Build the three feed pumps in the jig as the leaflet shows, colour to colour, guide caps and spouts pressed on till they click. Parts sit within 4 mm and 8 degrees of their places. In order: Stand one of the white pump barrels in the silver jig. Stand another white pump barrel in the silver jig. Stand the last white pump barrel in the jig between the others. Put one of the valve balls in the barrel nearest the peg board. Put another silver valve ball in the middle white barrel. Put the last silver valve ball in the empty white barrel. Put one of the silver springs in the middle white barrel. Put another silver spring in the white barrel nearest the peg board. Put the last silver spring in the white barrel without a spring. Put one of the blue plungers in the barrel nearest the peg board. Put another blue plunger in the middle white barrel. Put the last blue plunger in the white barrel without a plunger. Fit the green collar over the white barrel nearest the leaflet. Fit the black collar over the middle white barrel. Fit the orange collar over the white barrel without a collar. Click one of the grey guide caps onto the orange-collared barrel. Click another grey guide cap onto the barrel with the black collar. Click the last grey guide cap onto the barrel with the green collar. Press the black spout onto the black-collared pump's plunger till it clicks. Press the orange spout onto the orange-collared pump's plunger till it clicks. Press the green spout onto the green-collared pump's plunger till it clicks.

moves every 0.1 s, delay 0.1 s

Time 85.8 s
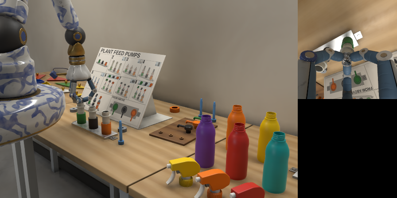C515 R435583543502600498525501597015t500483631i513507631m487507631e407446526

hold
Ri496499498m503498498
Rt500501499i499499499m501499499
R500499500t500499500i501500500m499500500
Rt500498500i501500500m499501500
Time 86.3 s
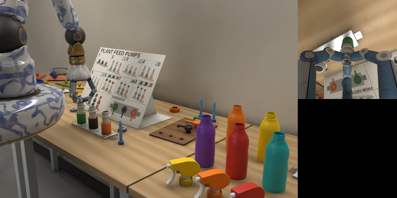C515 R435583543502600498525501597015t500483631i513507632m487507631e407446526

Rt500498500i502501500m498501500
hold
Rt500499500
Ri502501500m498501500
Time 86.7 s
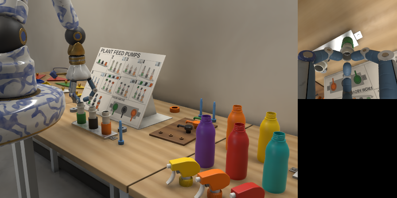C515 R435583543502600498525501597020t500481632i515508632m485508632e406446526

Rt500500501m498501501
Rt500500501i501501501
R502499499m500500501
R511494495500501500500e502498496
R524489490500502500500e506495492
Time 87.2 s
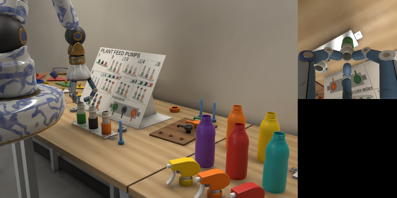C515 R435583542502600498525501597023t500481632i517509633m483509633e407446526

R538487485501503500500e515496491
R548489481500505500500e522499492
R553491480500507500500e526502495
R554493481500508500500e527505498
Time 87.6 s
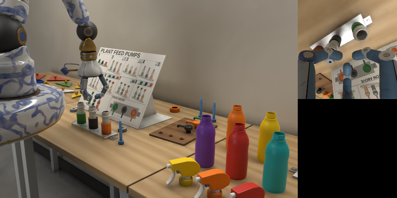C515 R450578537501600499529501596022t500481633i517509633m484509633e412444522

R555494482500508500500e527507500
R554495483500508500500e527510501
R554495484500508499500e528512503
R555496486500508499500e529514503
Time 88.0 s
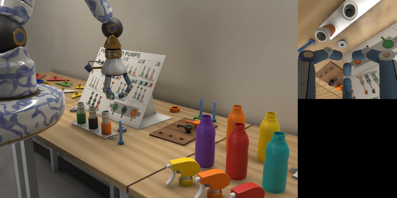C515 R473575528500600499540501592022t500481633i517509633m484509633e424447522

R556497489500509500500e530518504
R557497491501509500500e531521504
R556498495501509499500
R557500498501509499500
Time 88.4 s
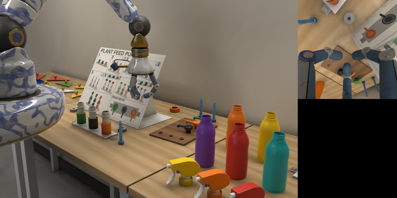C515 R496574523500600499552501586022t500481633i517509633m484509633e437455523

R556501503501509499500
R556502506501508499500
R556503511500508500500
R555505515501507500500
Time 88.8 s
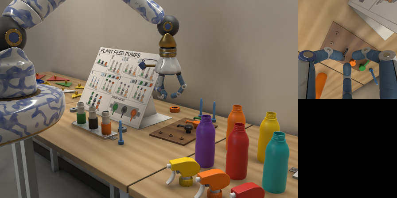C515 R520574523500600500562500578022t500481633i517509633m484509633e452467524

R554507519501507499500
R551507521501506499500
R540507520501505499500
R528507517
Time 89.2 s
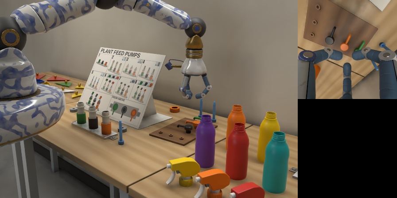C515 R543576530499600499570502572022t500481633i517509633m484509633e467488521

R515504511
hold
hold
hold
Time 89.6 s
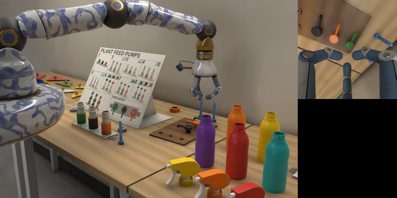C515 R551578534499600499571501570022t500481633i517509633m484509633e473500517

hold
hold
B505500500
B514500500
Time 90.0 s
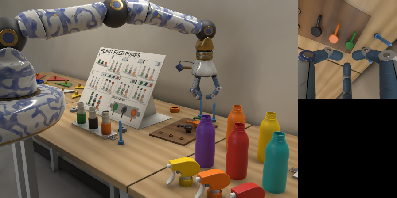C515 R551578534500600500571500570022t500481633i517509633m484509633e473500517

R501500501500501500500 B524500500
B530500500
B533500500
B531500500
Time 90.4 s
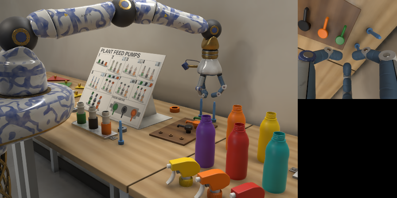C515 R558578542500600500572500570022t500481633i517509633m484509633e479500523

B527500500
B519500500
hold
hold
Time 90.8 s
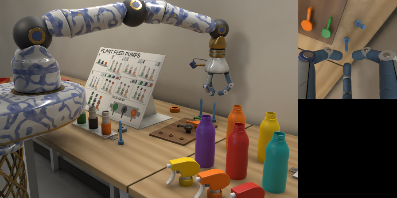C515 R565578548500600500572500570022t500481633i517509633m484509633e487500531

hold
hold
hold
hold
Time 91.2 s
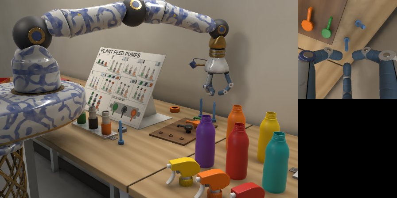C515 R565578548500600500572500570022t500481633i517509633m484509633e487500531

R500508499
R500518498
R500526498
R500527499
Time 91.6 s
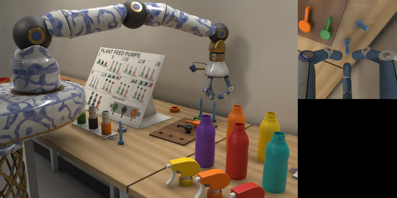C515 R565581548500600500572500570022t500481633i517509633m484509633e487502531

R500525500
R500519500
R500510499
hold
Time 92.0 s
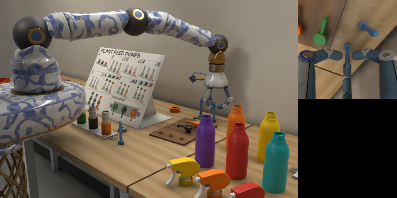C515 R565592548500600500572500570022t500481633i517509633m484509633e488508531

R500500500
hold
Rt500503500i497499500m503499500
Rt500505500i495498500m505498500
Rt500505500i495497500m505498500
Rt500504500i495497500m505497500
